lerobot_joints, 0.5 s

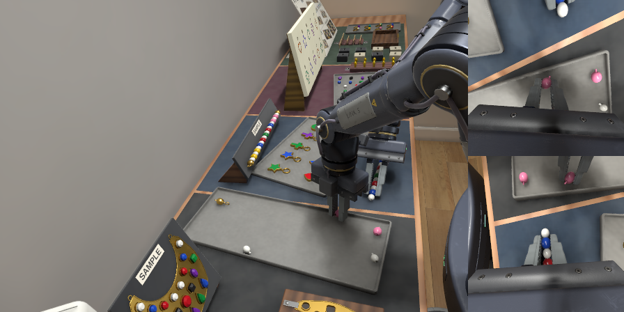R joints 29 37 54 124 -28 31 -51, 348 -15 857, -2 57 -82, 100 4 0, 15. L joints -18 26 5 112 -27 53 -69, 395 102 868, 1 0 -100, -94 33 -1, 15. Torso joints 426. Base. Camera 205 719 1440, 49 -69 -53, -85 -50 -14
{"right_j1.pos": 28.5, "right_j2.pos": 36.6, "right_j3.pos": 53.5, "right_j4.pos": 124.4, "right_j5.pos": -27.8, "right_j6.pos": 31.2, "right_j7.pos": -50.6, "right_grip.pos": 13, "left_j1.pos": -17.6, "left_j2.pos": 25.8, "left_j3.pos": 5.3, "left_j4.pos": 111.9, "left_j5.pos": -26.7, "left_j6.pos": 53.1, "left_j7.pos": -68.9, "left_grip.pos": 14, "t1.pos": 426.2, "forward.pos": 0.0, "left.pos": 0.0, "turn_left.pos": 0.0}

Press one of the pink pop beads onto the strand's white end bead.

{"right_j1.pos": 35.8, "right_j2.pos": 35.7, "right_j3.pos": 56.4, "right_j4.pos": 125.0, "right_j5.pos": -26.5, "right_j6.pos": 33.6, "right_j7.pos": -55.8, "right_grip.pos": 0, "left_j1.pos": -26.5, "left_j2.pos": 24.7, "left_j3.pos": 3.9, "left_j4.pos": 111.9, "left_j5.pos": -22.9, "left_j6.pos": 55.6, "left_j7.pos": -44.3, "left_grip.pos": 0, "t1.pos": 426.2, "forward.pos": 0.0, "left.pos": 0.0, "turn_left.pos": 0.0}
